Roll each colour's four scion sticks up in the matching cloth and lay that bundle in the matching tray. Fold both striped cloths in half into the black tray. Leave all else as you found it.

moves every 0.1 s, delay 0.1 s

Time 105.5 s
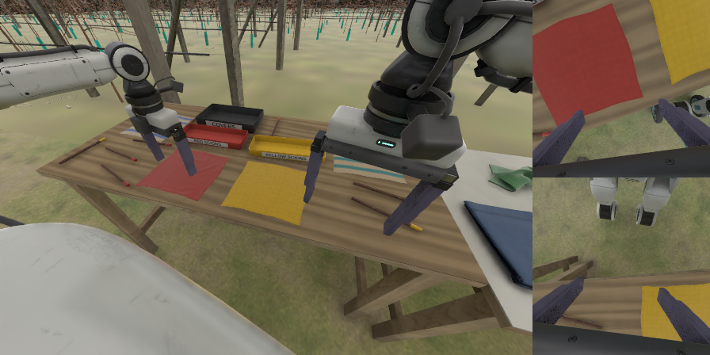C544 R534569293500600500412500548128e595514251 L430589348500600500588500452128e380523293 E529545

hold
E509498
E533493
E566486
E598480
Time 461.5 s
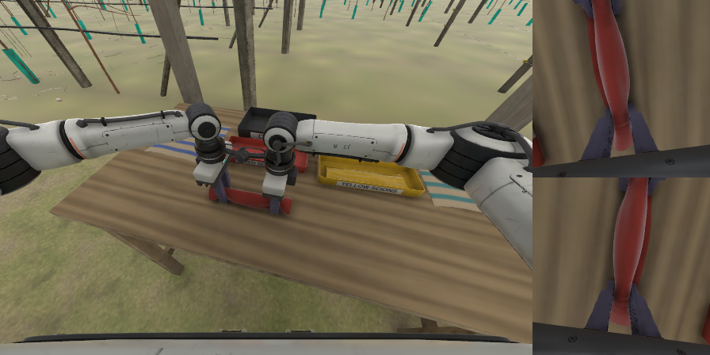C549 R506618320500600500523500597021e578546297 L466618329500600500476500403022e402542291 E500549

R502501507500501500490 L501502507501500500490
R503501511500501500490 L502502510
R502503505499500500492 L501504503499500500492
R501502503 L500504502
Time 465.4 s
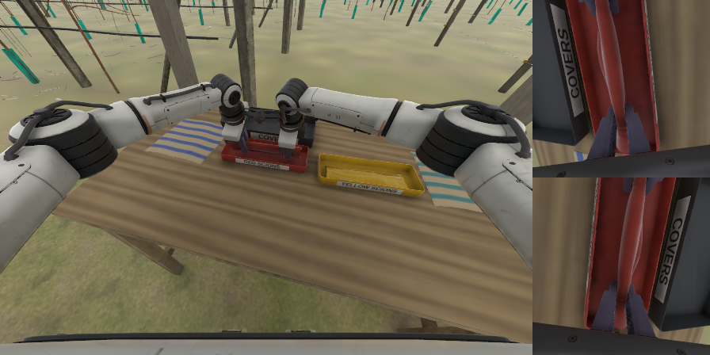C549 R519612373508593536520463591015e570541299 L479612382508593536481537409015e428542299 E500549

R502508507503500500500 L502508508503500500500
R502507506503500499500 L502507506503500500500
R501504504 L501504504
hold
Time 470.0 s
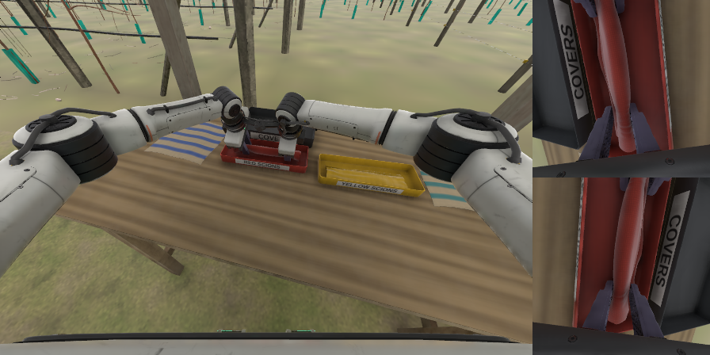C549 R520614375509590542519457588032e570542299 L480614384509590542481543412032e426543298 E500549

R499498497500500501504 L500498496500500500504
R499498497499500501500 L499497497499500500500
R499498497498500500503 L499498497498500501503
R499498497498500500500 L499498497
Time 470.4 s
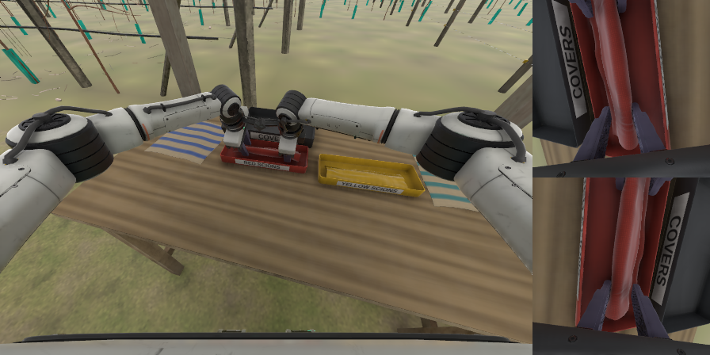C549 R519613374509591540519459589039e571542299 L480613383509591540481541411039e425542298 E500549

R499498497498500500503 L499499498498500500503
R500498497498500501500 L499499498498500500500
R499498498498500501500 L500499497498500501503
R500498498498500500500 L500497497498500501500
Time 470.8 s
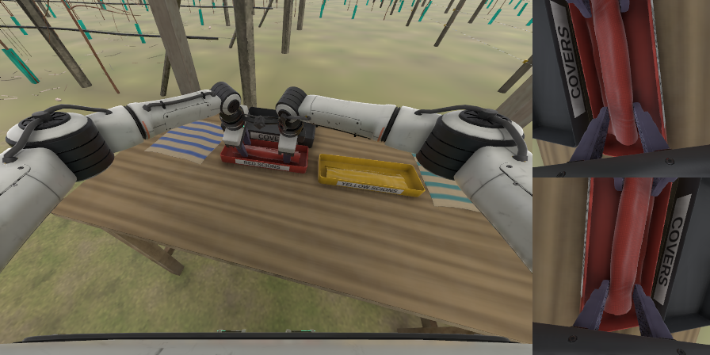C549 R519612373508592538520461590042e571541299 L479612381508592538480539410045e426542298 E500549

R499496497498500500503 L500495497498500500500
R499493496498500501500 L499492497497500500500
R499489496498500501500 L499489496497500501500
R499485496497500500500 L500485496498500501500
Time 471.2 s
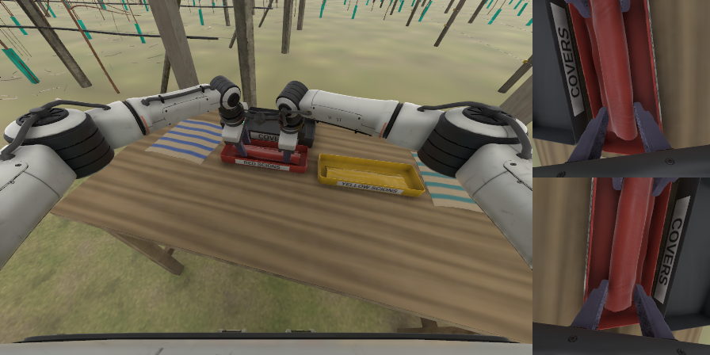C549 R519608371507594534520465591045e571540299 L479608380507594534480535408045e426540299 E500549

R499481495497500500500 L499481495498500501500
R498474493497500501500 L497474494497500501500
R499471493497500501500 L498471493497500500500
R499480496 L500481495498500500500
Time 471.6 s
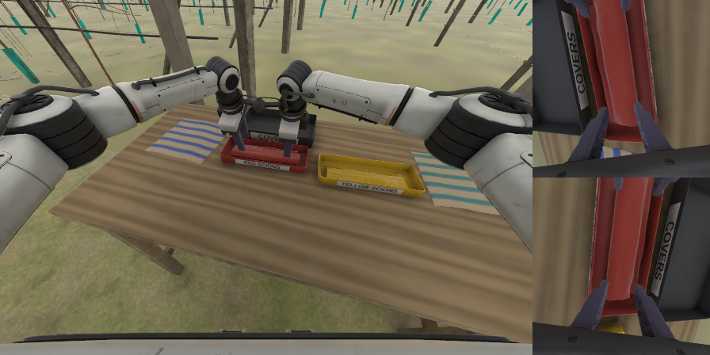C549 R518598369506595531520469593045e571534299 L478598377507595531480532407045e426535299 E500549

L499494498
hold
hold
hold
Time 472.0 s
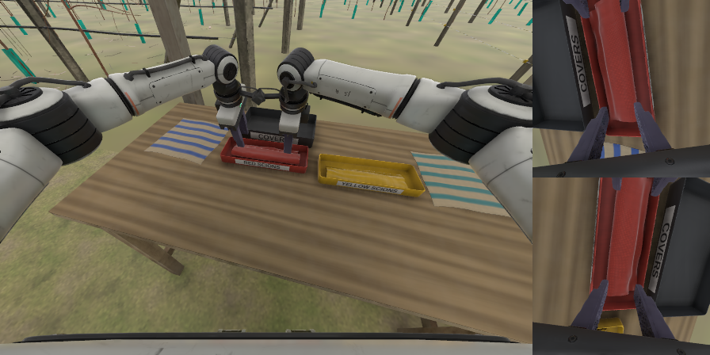C549 R518596368506595530520469593045e571534299 L478597377507595530480531407045e426534299 E500549

B500500504
B500500511
B500500520
B500500528
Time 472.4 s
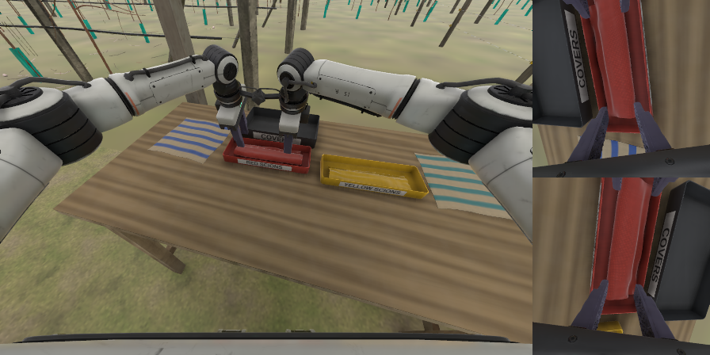C549 R518597368506595530520469593045e571534299 L478597377506595530480531407045e426534299 E500549

R499500500 L499500500 B500500535
B500500542
R499500500 L499500500 B500500549
B500500555
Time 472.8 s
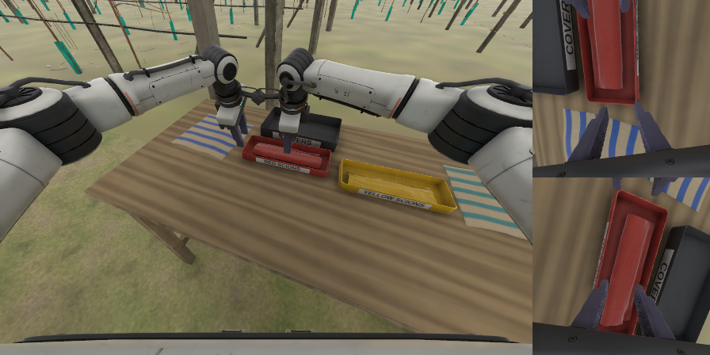C549 R518597368506595530520469593045e571534299 L478597377506595530480531407045e425534299 E500549

L499500500 B500500561
R499499500 B500500566
L499500500500499500500 B500500570
B500500574
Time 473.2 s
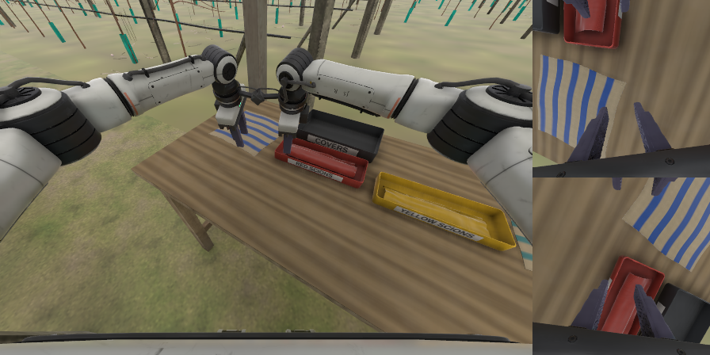C549 R517596368506595530520469593045e570534299 L478597377506595530480531407045e425534298 E500549

B500500577
B500500579
B500500580
B500500581
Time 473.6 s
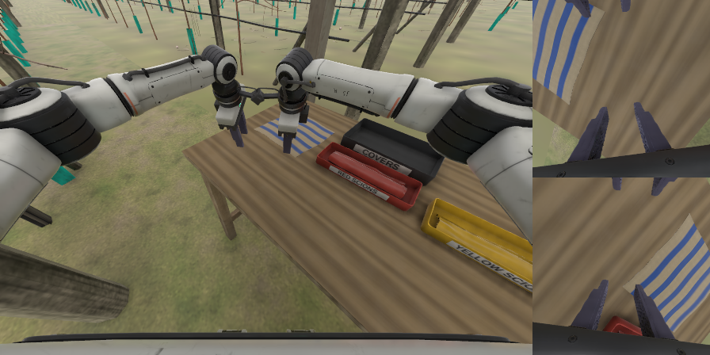C549 R517596368506595530520469593045e570534299 L478597377506595530481531407045e425534298 E500549

R499500499500499500500 B500500580
B500500579
R500500500 B500500577
B500500575
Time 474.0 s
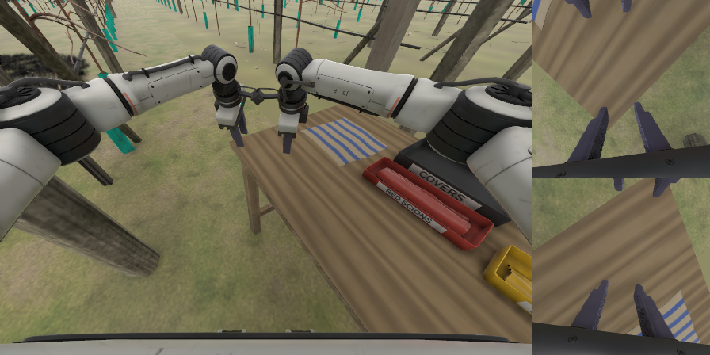C549 R517596368506595530519469593045e573534297 L478597377507595530481531407045e428534301 E500549

B500500571
B500500567
B500500562
R501500500 B500500557
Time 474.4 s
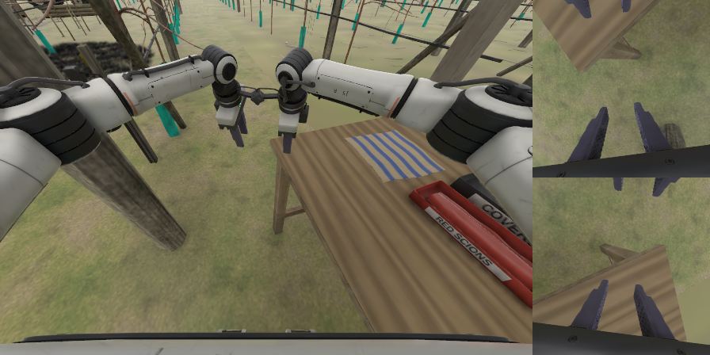C549 R517596368506595530519469593045e570534299 L478597377507595530481531407045e425534298 E500549

L501500500 B500500550
B500500544
B500500537
R501500500 B500500529
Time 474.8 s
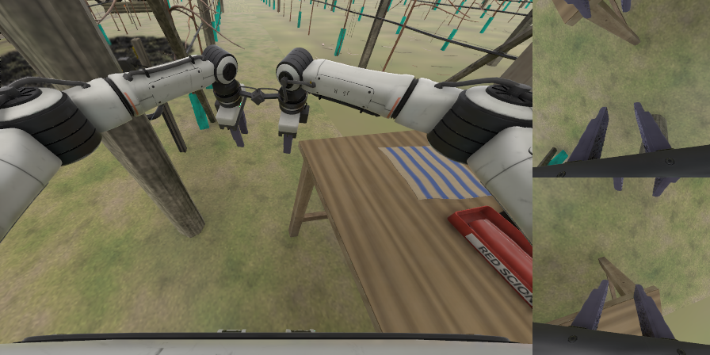C549 R517597368506595530519469593045e571534299 L478597377507595530481531407045e425534299 E500549

L501500500 B500500521
R501500500500501500500 B500500513
R501500500 L502500500500501500500 B500500506
L501500500
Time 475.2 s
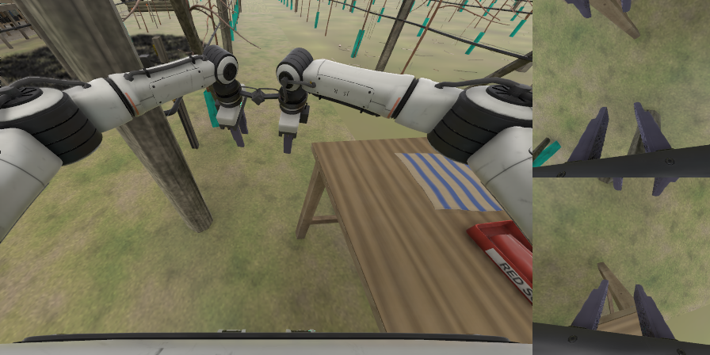C549 R518597368507595530520469593045e571534299 L478597377507595530480531407045e426534299 E500549

hold
hold
hold
hold
B504500500
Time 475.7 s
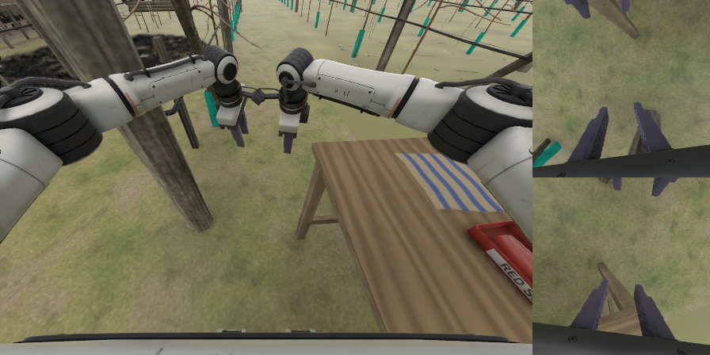C549 R518596368506595530520469593045e571534299 L478597377507595530480531407045e426534299 E500549

B513500500
B523500501
B532500501
B540500501
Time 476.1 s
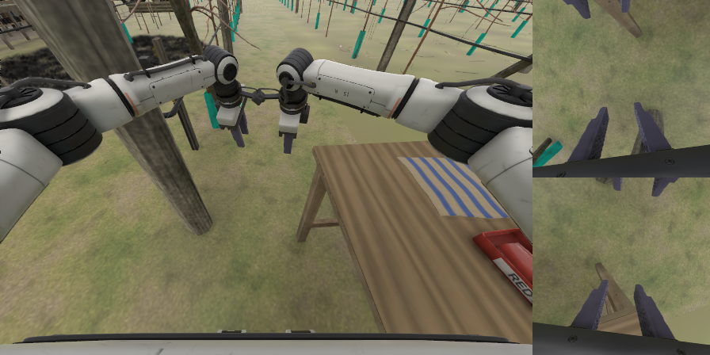C549 R518596368506595530520469593045e571534299 L478597377507595530480531407045e426534299 E500549

B548500501
B554500501
B559500502
B563500502
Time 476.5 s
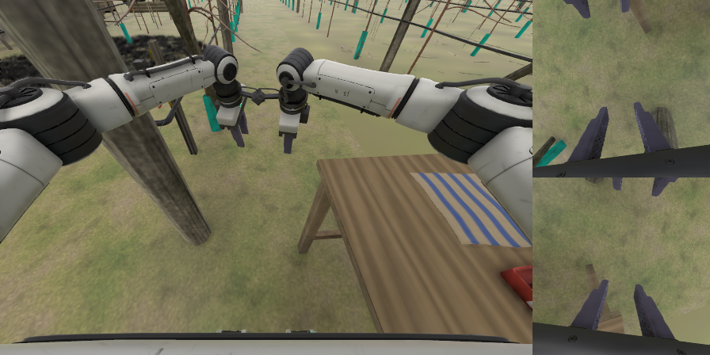C549 R518596368506595530520469593045e571534299 L478597377507595530480531407045e425534299 E500549

B566500502
B567500501
B567500501
B565500502
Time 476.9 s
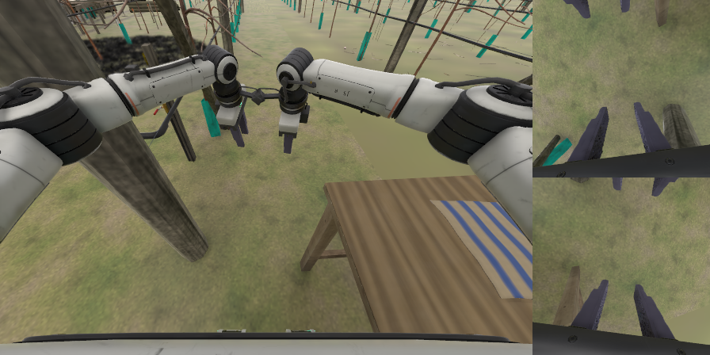C549 R518597368506595530520469593045e571534299 L478597377507595530480531407045e426534299 E500549

B561500502
B557500502
B551500501
B544500501
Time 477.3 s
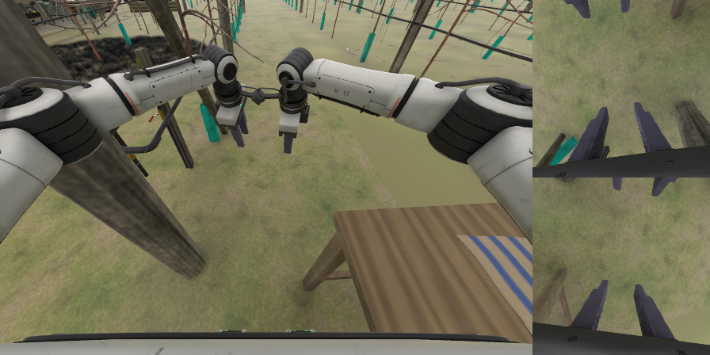C549 R518597368506595530520470593045e571533299 L478597377507595530480531407045e426534298 E500549

B537500501
B528500501
B519500500
B509500500
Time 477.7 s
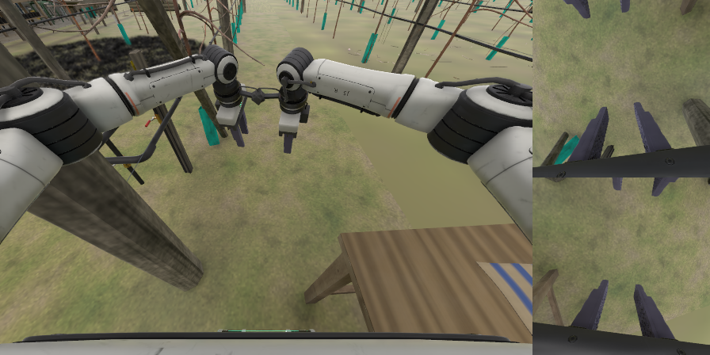C549 R518597368507595530520470593045e571533299 L478597377507595530480531407045e426534298 E500549

B502500498
B500500493
B501500486
B502500478
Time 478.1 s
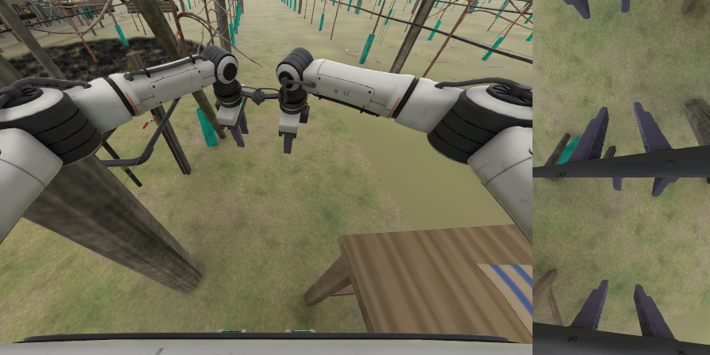C549 R518596368507595530520469593045e571534299 L478597377507595530480531407045e426534299 E500549

L501500501 B503500471
R502500500 B504500464
L501500500 B505500458
B505500452
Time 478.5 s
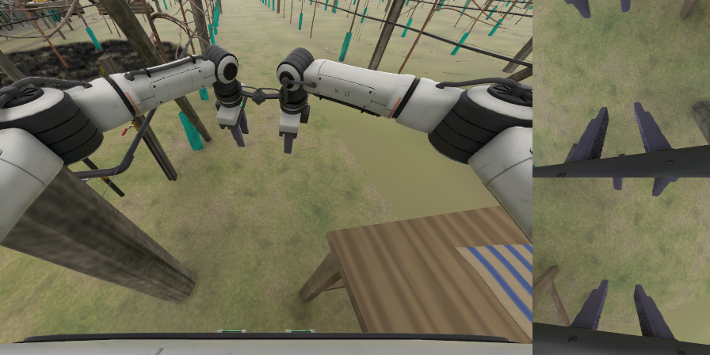C549 R518596368507595530520469593045e571534299 L478597377507595530480531407045e426534299 E500549

L501500500 B505500447
B506500441
L501500500 B506500436
R501500500 B506500432
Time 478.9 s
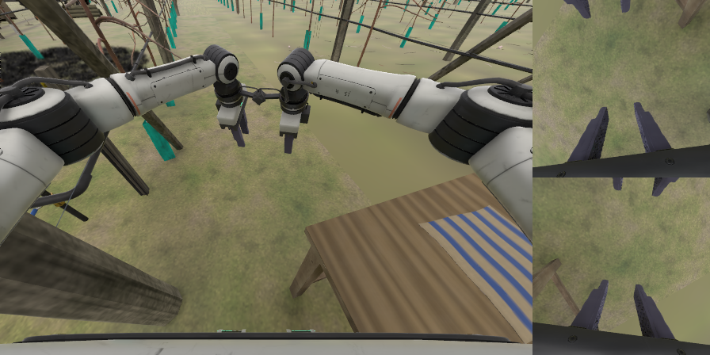C549 R518597368506595530520469593045e571534299 L479597377507595530480531407045e426534299 E500549

B507499428
B508499425
L501500500 B508499422
B507500420
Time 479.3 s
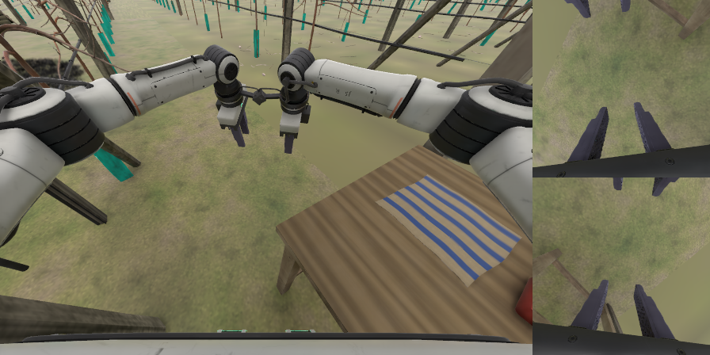C549 R518597368506595530520469593045e571534299 L479597377507595530480531407045e426534299 E500549

B507500419
B508499419
B508499419
B508500419
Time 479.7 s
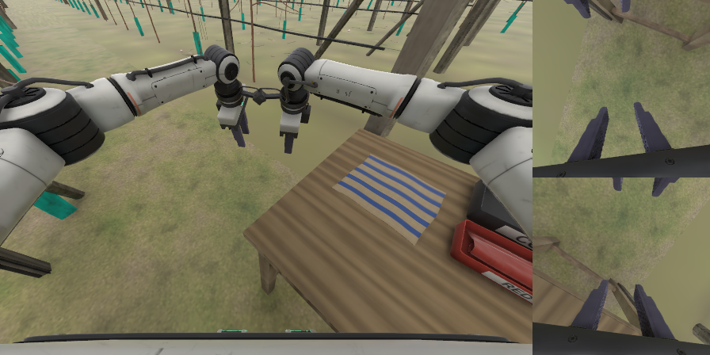C549 R518597368506595530520469593045e571534299 L479597377507595530480531407045e426534299 E500549

B507500420
B507499422
B507499424
B507500427
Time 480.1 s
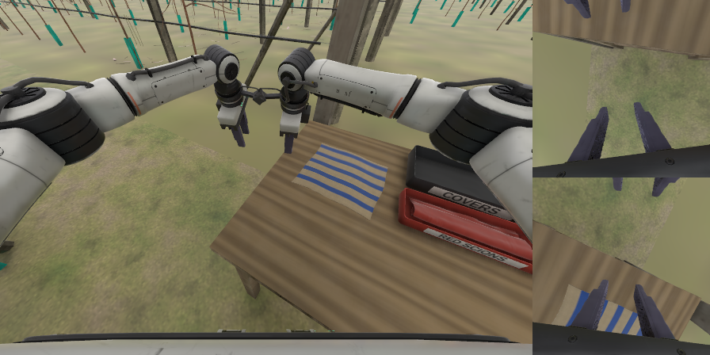C549 R518597368506595530520469593045e571534299 L479597377507595530480531407045e426534299 E500549

B507500431
B507500435
B506499440
B505499445
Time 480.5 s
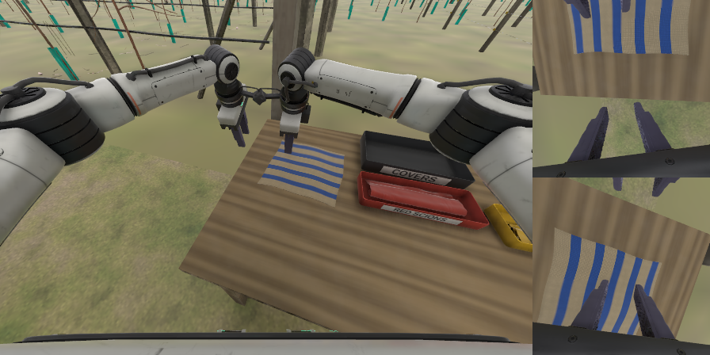C549 R518597368506595530520469593045e569534300 L479597377507595530480531407045e424534297 E500549

B504500451
L499500500 B504500457
R499500500 B504500463
R499500500 L499500500 B503500469
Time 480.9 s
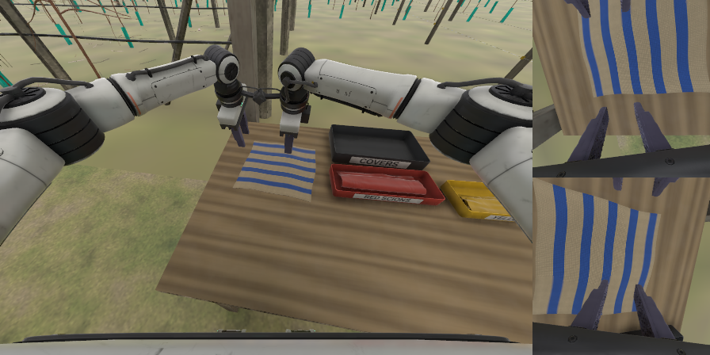C549 R518597368506595530520469593045e570534300 L479597377507595530480531407045e425534298 E500549

R499500500 B502500476
B501500484
R499500500 L499500500 B501500491
hold
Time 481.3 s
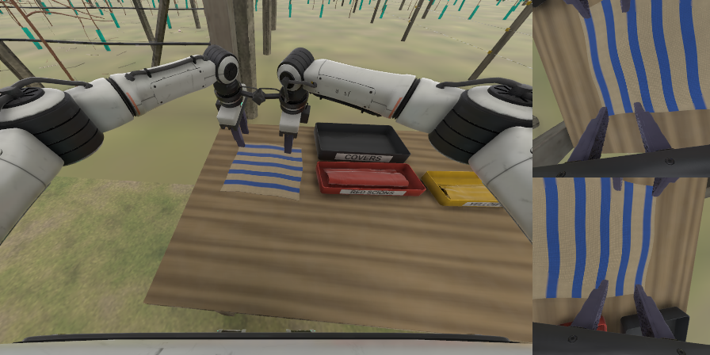C549 R518597368506595530520469593045e571534299 L478597377507595530480531407045e426534299 E500549

L499500500
hold
hold
hold
R502510492495499501495 L498510489496498501495
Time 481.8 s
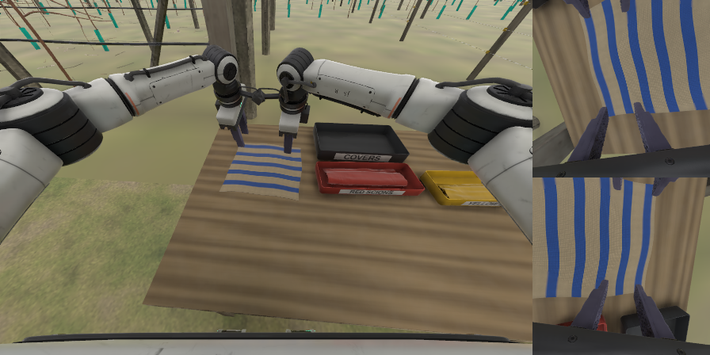C549 R518597368506595530520469593045e571534299 L478597377507595530480531407045e426534299 E500549

R504521483490498502489 L497521478491496502489
R505524482488497502500 L497524476489496502500
R504522486488497502485 L498522481489496502485
R502520491489498502500 L498520488490496502500
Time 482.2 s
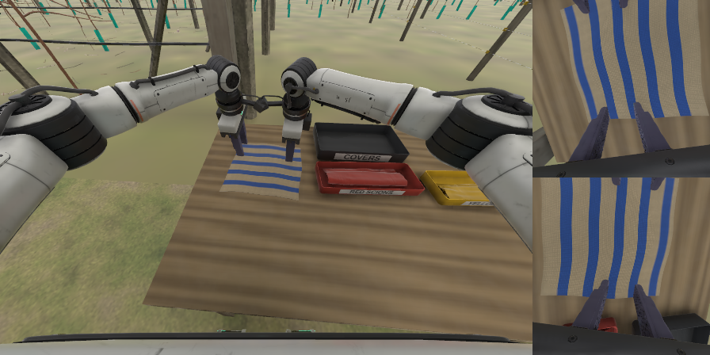C549 R520605362503599516517483597030e571538299 L477605369503598518484519403030e427538299 E500549

R501519494490498502500 L500519493492497501500
R500518497492499502500 L500518497493498501500
R500517499495500501500 L500517499494499501500
R500513501497500500500 L500513500
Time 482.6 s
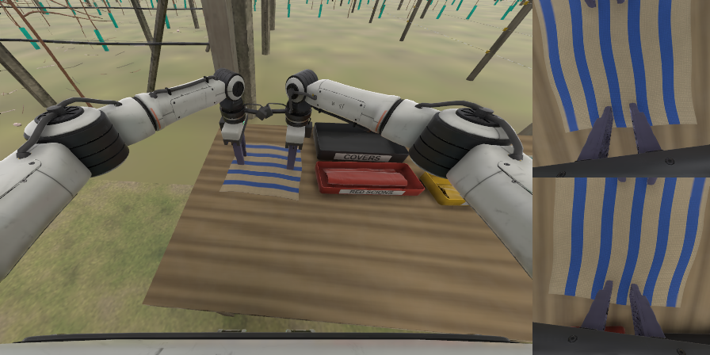C549 R520614360500600502516498599030e566543299 L477614366501600505488505401030e436542299 E500549

R500510500498500500500 L500510500499500501500
R500507500 L499507500
R501505500 L500505500499500500500
R500503500 L500503500
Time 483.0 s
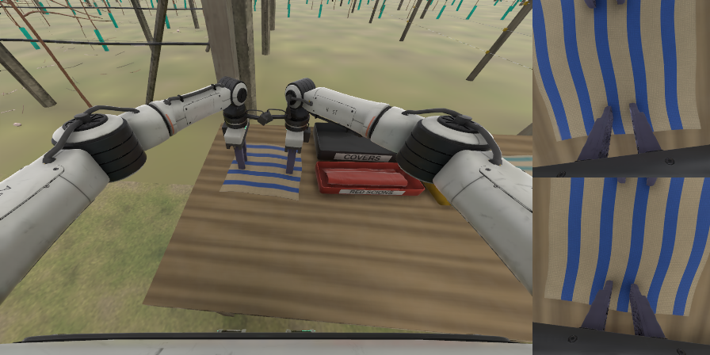C549 R520617360500600500516500599030e564544300 L477617366500600503488503401030e438544299 E500549

hold
R500501500500500500497
R500501500500500500505 L500503501501501500497
hold
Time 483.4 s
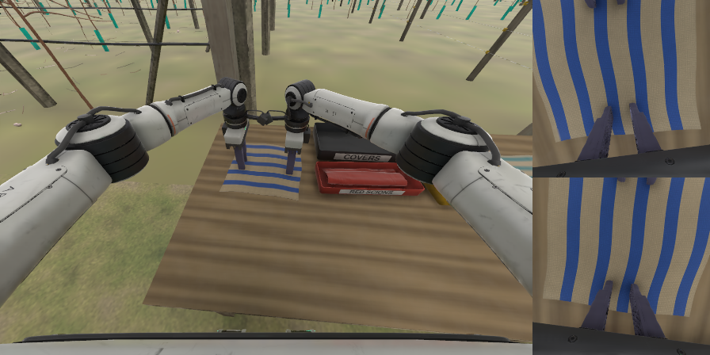C549 R520618360500600500516500599025e564544300 L477617366500600503488503401030e438544299 E500549

R500502501 L500503500500500500500
hold
hold
R500502500500500500497 L500503501500500500496
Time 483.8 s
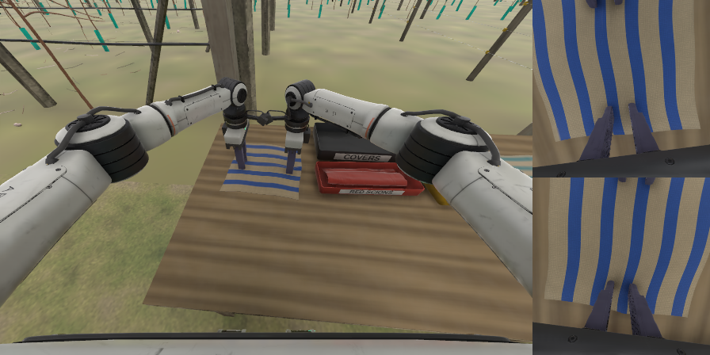C549 R520618360500600500516500599025e564544300 L477617366500600503488503401026e439544300 E500549

hold
L500503501
hold
R500502500500500500497 L500503501501500500497
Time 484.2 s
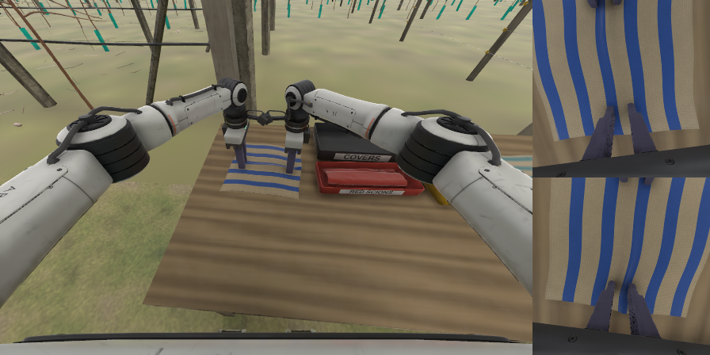C549 R520618360500600500516500599022e564544300 L477617366500600503488503401023e439544300 E500549

hold
hold
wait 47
R500502501499500500496 L500503501500500500495
hold
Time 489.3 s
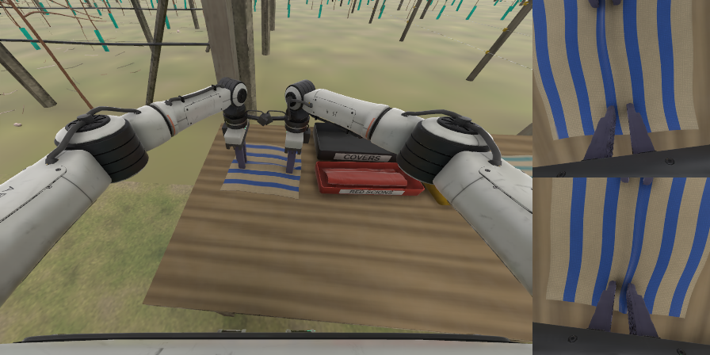C549 R520618360500600500516500599019e564544300 L477617366500600503488503401020e439544300 E500549

R500502500500500500500
hold
hold
hold
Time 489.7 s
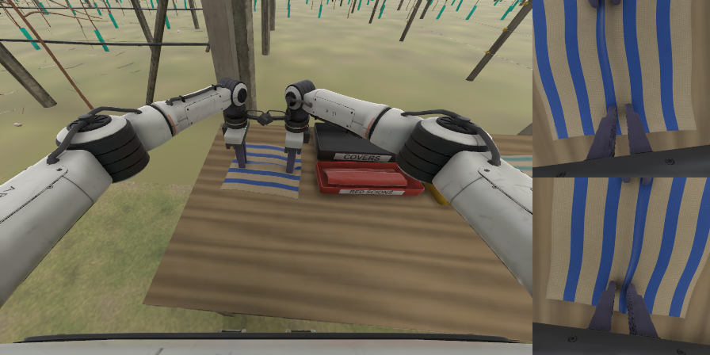C549 R520618360500600500516500599019e564544300 L477617366500600503488503401015e439544300 E500549

hold
hold
R500502501500500500497 L500503501501500500497
hold
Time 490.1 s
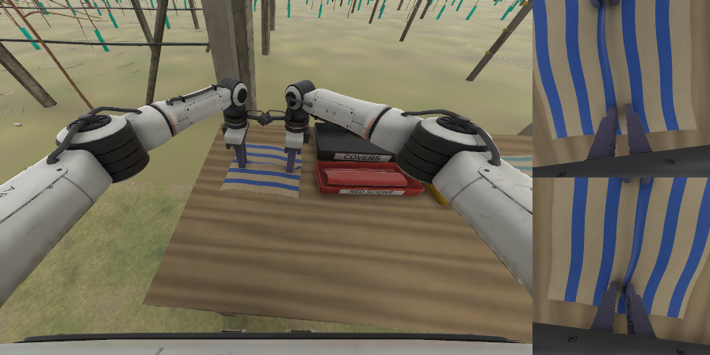C549 R520618360500600500516500599012e564544300 L477617366500600503488503401012e439544300 E500549

hold
hold
R500502500500500500497 L500503501500500500497
hold
